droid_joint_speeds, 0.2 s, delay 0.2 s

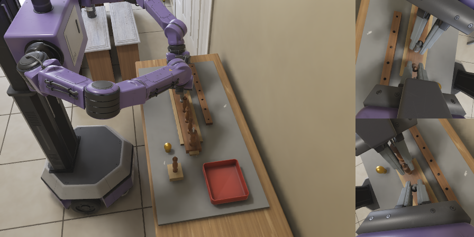R joints 101 41 64 97 101 53 -52, 537 -82 103, 9 49 -87, 99 -17 1, 17. L joints 81 28 89 90 75 68 138, 530 -23 99, 7 -48 -88, -99 -13 0, 17. Torso joints 639. Base. Camera 487 -1022 988, 2 66 -75, 100 -3 0

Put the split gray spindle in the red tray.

[0.16, 0.04, -0.06, 0.16, -0.19, -0.09, 0.57, 1.00, 0.00, 0.01, 0.00, 0.01, 0.00, 0.00, 0.00, 1.00, 0.000, 0.000, 0.000, 0.00]
